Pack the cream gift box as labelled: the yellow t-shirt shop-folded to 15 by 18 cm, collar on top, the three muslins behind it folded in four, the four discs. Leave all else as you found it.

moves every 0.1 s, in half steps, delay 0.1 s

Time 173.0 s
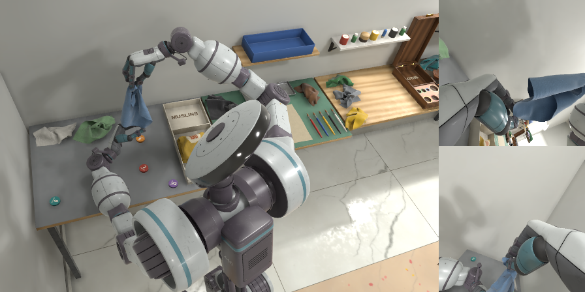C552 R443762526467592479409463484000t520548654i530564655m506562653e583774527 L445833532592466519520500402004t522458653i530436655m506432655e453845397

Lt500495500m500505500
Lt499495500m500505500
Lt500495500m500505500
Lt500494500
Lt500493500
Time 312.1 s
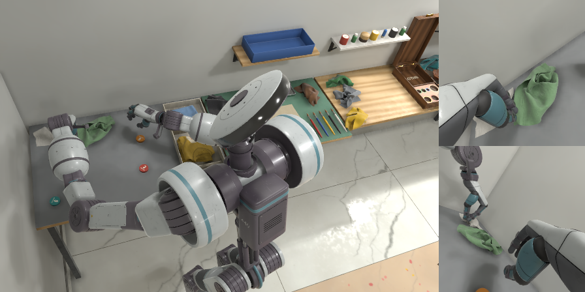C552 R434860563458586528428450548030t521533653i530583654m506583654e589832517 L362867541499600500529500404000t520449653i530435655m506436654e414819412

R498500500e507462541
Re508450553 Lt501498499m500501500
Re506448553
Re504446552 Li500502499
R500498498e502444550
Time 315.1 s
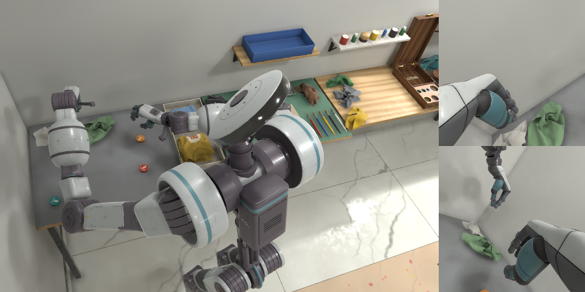C552 R441848552455584529429446546030t521533653i530583654m506583654e599808538 L374820548494597521527522406000t520448653i531435655m506436654e409815409

R506484478502496504500 L517430491514502503500
R504482478 L519432487514504503500
R504484478502498502500 L519434485512504503500
R504482476502498502500 L519434485512504503500
R504484476502496504500 L519436483514502503500
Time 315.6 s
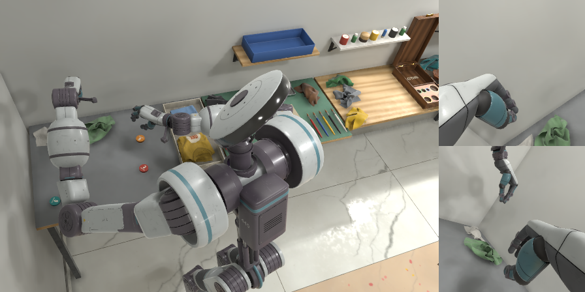C552 R442844546452583530430444543030t521533653i530583654m506583654e601809537 L378802545491594532523534409000t520448653i531435655m506436654e407814405

R504480476502496504500 L521438482514502503500
R504482472502496504500e506498500 L522442480512502503500
R502480470502496504500 L522442478512504503500
R500482468502496504500 L524448474514504501500
R497482464502496504500 L527452466514504501500
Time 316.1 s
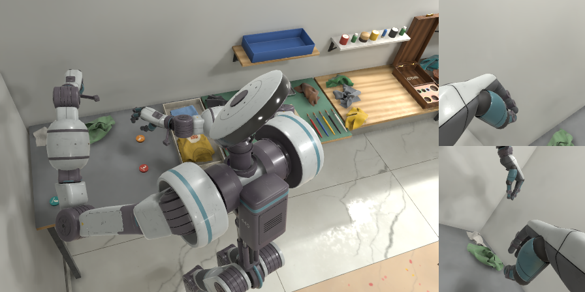C552 R443838539448580529430440540030t521533653i530583654m506583654e603809536 L384785540490589544520546413000t520448653i531435655m506436654e406815401

R493480459504494504500 L529452460514504503500
R493478457504494504500 L531452454514502503500
R493480457504494504500 L532456452514502503500
R493484465502496504500 L529466460510502501500
R494488475502496504500e494502500 L520476469508502501500
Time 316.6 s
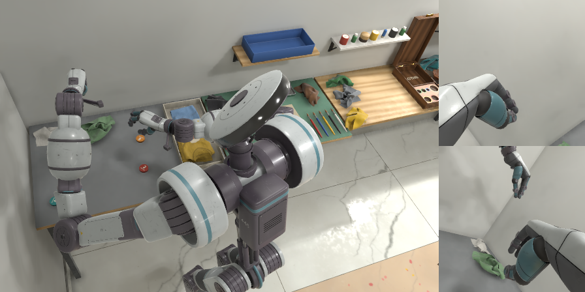C552 R441833529444577529431437535030t521533653i530583654m506583654e601812535 L392774529488583555517556419000t520448653i531435655m506436654e406817391

R497494488 L511488485
R498498496
hold
hold
hold
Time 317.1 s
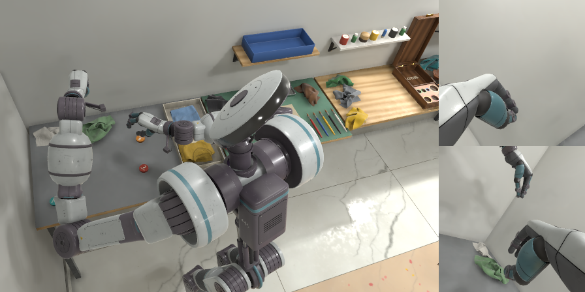C552 R440832527442577528431436534030t521533653i530583654m506583654e601811535 L394772528489582556517557420000t520448653i531435655m506436654e407818390

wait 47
Lt502498499
hold
Lt501497499i499502499
L496512502498498500500t501500500i500499499m500498500
L492530503494494498500t501511501i500487502m500488501
L486554505490488495500t501520501i501483501m500482502
L477574506486482495500t501522500i499480500m500480500
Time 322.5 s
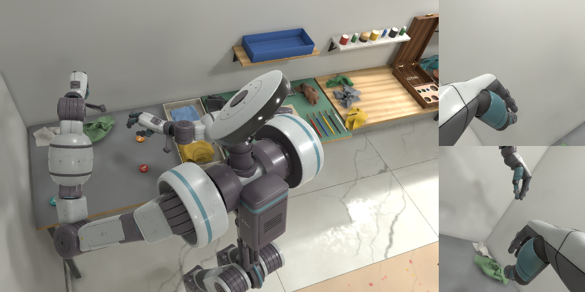C552 R440832527442577528431436534030t521533653i530583654m506583654e601811535 L392778528488584553521554418013t521458653i531424656m506425655e408819390

L473588510482478493500i499487499m500486500
L473592510482476493500t500506500i499493499m500493499
L473592512482476493500
L473592512482476495500
L473588512482476495500
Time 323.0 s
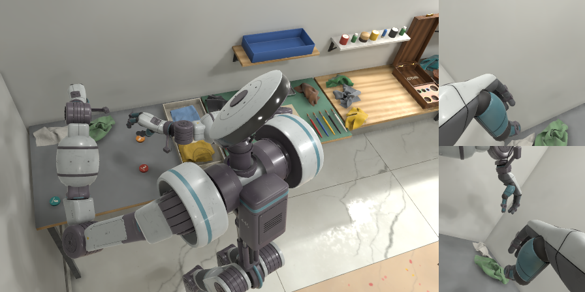C552 R440832527442577528431436534030t521533653i530583654m506583654e601811535 L384803530485592536542539418040t521472653i530412655m506412654e413824392

L473588512482476495500
L471588514482476493500
L473588516482476493500
L471586516484474493500
L471584516487472491500
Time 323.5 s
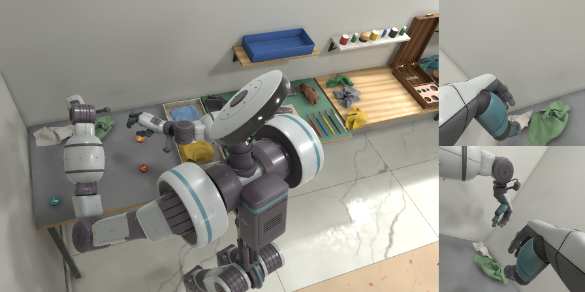C552 R440832527442577528431436534030t521533653i530583654m506583654e601811535 L377826533486597519561523424040t521472653i530412655m506412654e419828400

L471584514489468489500
L473584516491466489500
L471584516491466489500
L469584518489468489500
L469582518489468489500
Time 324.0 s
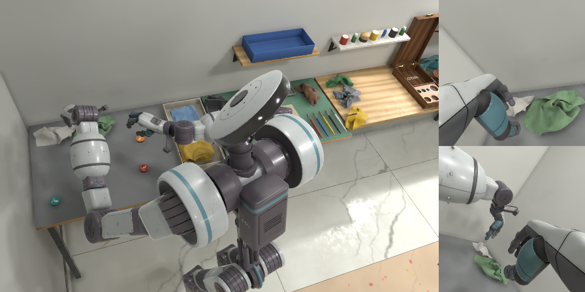C552 R440832527442577528431436534030t521533653i530583654m506583654e601811535 L370847536494600507582509443040t521472653i530412655m506412654e426831411

L470580520489468489500
L473570518491470489500
L477554514494476494500
L485532507496486496500
hold
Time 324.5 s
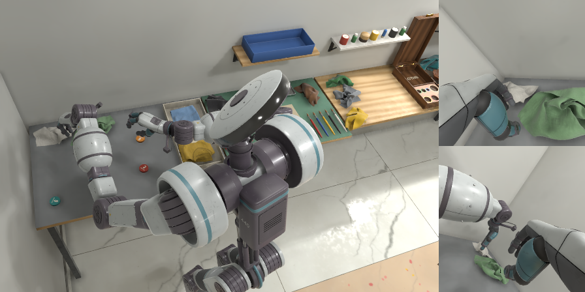C552 R440832527442577528431436534030t521533653i530583654m506583654e601811535 L365861539501600500592499460040t521472653i530412655m506412654e431830423

hold
hold
hold
L498508504500494502500t500499500
L494514506500488502500i500501500m500501500
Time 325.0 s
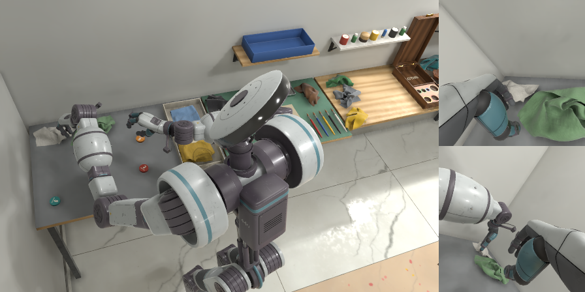C552 R440832527442577528431436534030t521533653i530583654m506583654e601811535 L364861539500600500592500461040t521472653i530412655m506412654e431829423

L489524509500482500500
L485526509500478500500
L487530509500476500500
L489530507500476502500
L492528505500476502500
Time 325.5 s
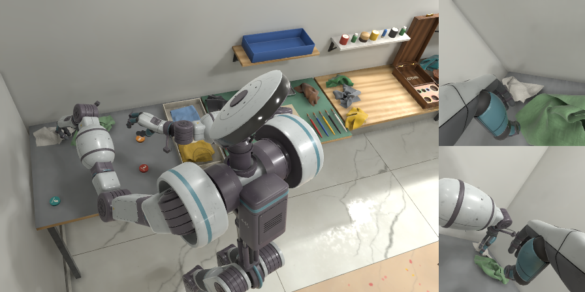C552 R440832527442577528431436534030t521533653i530583654m506583654e601811535 L361869542500600500598500480038t521471653i530413655m506413654e434828430

L494528504500476502500
L496528502500480500500
L498528500500486500500
L500526500500492500500
L500524500
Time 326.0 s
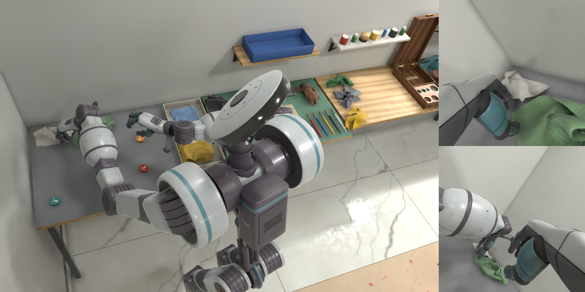C552 R440832527442577528431436534030t521533653i530583654m506583654e601811535 L361876542501600500600499494038t521471653i530413655m506413654e437827435

L500518500
L500514500
L500508500
hold
hold
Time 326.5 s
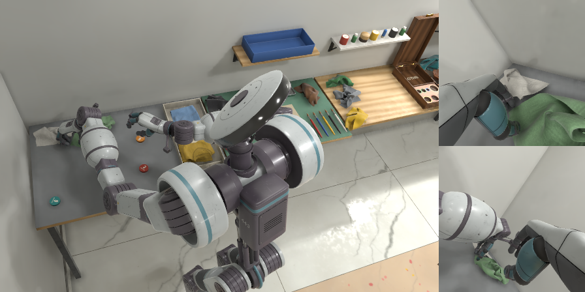C552 R440832527442577528431436534030t521533653i530583654m506583654e601811535 L361877542500600500600500494038t521471653i530413654m506413654e437827435

hold
L502506500t500497500i500503500m500503500
L504506500t500495500i500504500m500505500
L506506498
L506506498t500495500i500505500m500505500
L506506498t501495500i500504500m500505500
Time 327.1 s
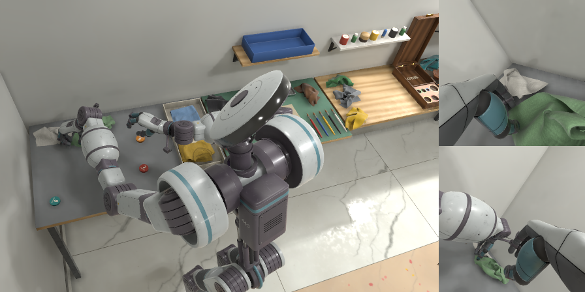C552 R440832527442577528431436534030t521533653i530583654m506583654e601811535 L362877542500600500600500494028t521466653i530418655m506419654e438828435

Li500505500m500505500
L506506498t500495500i500505500m500505500
Lt500495500i500505500m500505500
L506506498t500494500i500505500m500505500
L506506498t500494500i500505500m500505500
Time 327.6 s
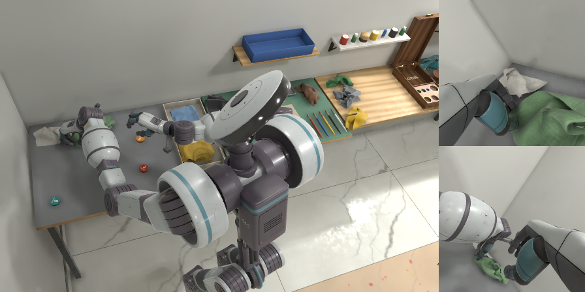C552 R440832527442577528431436534030t521533653i530583654m506583654e601811535 L363877542500600500600500494014t521460654i530425655m506427654e438828435

Lt500494500i500505500m500505500
L504506500t500494499i500505500m500505500
Lt500493499i500506500m500505500
Lt500493499i500506500m500505500
Li500506500m500505500
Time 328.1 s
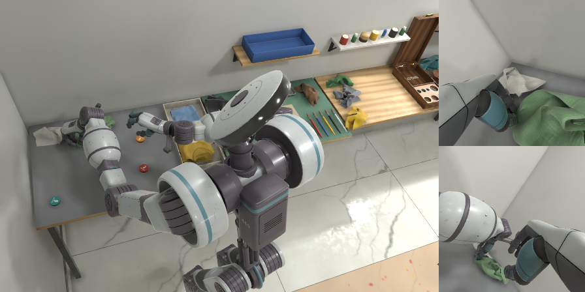C552 R440832527442577528431436534030t521533653i530583654m506583654e601811535 L363877542500600500600500494000t521453653i530432655m506434655e438829434

Lt500496500i500507499m500505500
Lt500495500i500507499
hold
Lt500492497i500509497m500504498
Lt502479492i499517493m501507496
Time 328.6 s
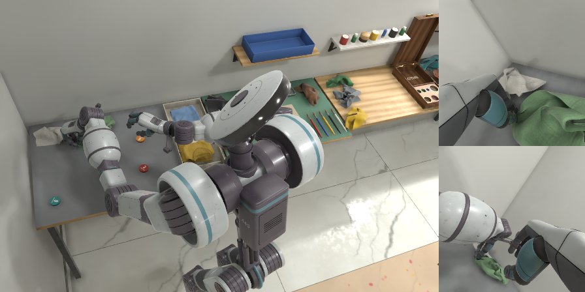C552 R440832527442577528431436534030t521533653i530583654m506583654e601811535 L363877542500600500600500494000t521452654i530435656m505439655e438829434

Lt504468486i498524490m501511494
Lt504465485i498524489
hold
hold
hold
hold
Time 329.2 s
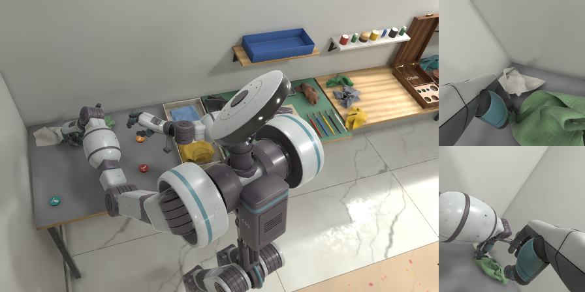C552 R440832527442577528431436534030t521533653i530583654m506583654e601811535 L364877542500600500600500494000t521451654i530436655m504442653e439829435

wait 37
L502498500
L502490500
L504478502
L506468504e492492501
L510464507
L508464507
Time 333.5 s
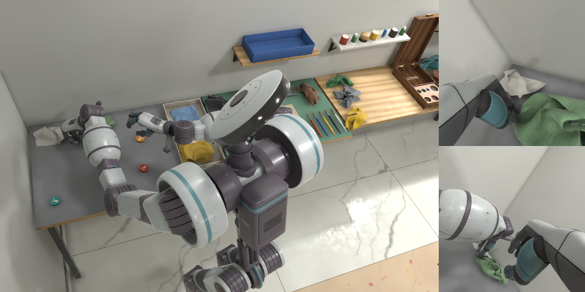C552 R440832527442577528431436534030t521533653i530583654m506583654e601811535 L365871543500600500600500494000t521451654i530436655m504442653e438828435

L508468505e484490499
L508468505e472486494
L506464504e476486496
L508464505e490490503
L508464505e496492506
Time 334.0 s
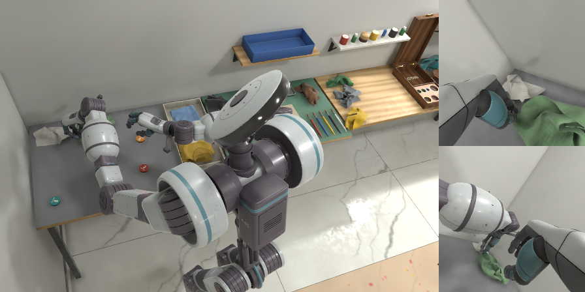C552 R440832527442577528431436534030t521533653i530583654m506583654e601811535 L367863544500600500600500494000t521451654i530436655m504442653e434825434

L508466505
L508468505
L508468505
L506470504
L504480502
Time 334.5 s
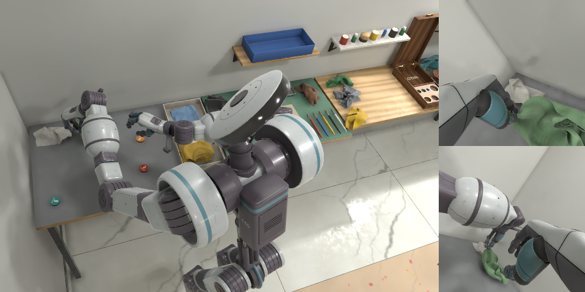C552 R440832527442577528431436534030t521533653i530583654m506583654e601811535 L369854545500600500600500494000t521451654i530436655m504442653e433824436

L502490502
L502496502
hold
hold
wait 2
L502490500500502502500
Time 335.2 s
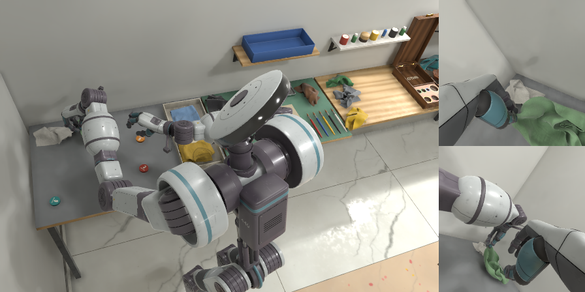C552 R440832527442577528431436534030t521533653i530583654m506583654e601811535 L369853545500600500600500494000t521451654i530436655m504442653e433823437

L506478502500506502500
L510460503500510504500
L512450503500512504500
L512444503502514504500
L510446505502514504500
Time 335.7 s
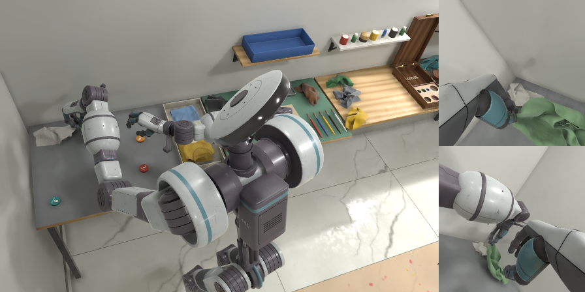C552 R440832527442577528431436534030t521533653i530583654m506583654e601811535 L371845546497600500599503487000t521451654i530436655m504442653e432823435

L510446505500514504500e484490495
L512446505500514504500e482488497
L512444503502514502500e484488497
L512446503502512502500e486490499
L510444503502514504500
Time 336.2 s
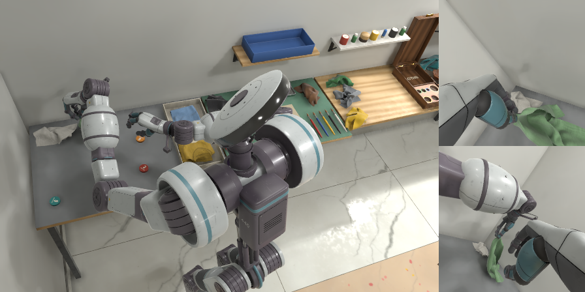C552 R440832527442577528431436534030t521533653i530583654m506583654e601811535 L374831547494600502597506475000t521451654i530436655m504442653e428820434

L512446503500514504500
L510444503502516504500
L510442501504520506500
L510444497504522506500
L513442493504522506500
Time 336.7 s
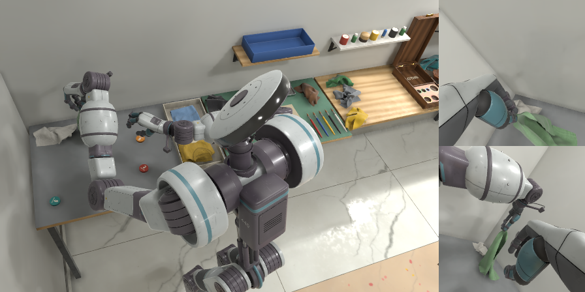C552 R440832527442577528431436534030t521533653i530583654m506583654e601811535 L376817548489599505591512461000t520451654i530436655m504442653e424818433

L513440493506520506500
L513442491506520506500
L513444489506522506500e478490478
L513442487504522506500e476488478
L513446485504522506500e477490480
